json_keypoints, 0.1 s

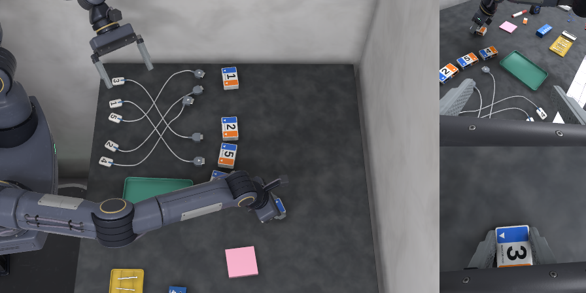R 776 -226 18, 48 12 -87, 23 -97 0, 44. L 430 98 252, 30 -77 -56, -90 -43 10, 110. Camera 529 -966 1662, 6 50 -86, 99 -14 -1
{"right": {"points": [717.7, -240.2, 121.7, 768.3, -194.7, 17.8, 783.5, -257.3, 17.7]}, "left": {"points": [393.5, 190.4, 319.3, 371.3, 70.5, 258.0, 488.3, 125.8, 245.3]}}

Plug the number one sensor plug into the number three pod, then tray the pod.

{"right": {"points": [717.2, -240.5, 135.3, 768.9, -199.8, 31.4, 781.7, -252.7, 31.3]}, "left": {"points": [404.1, 179.9, 313.2, 389.4, 60.0, 252.6, 498.5, 117.5, 239.4]}}
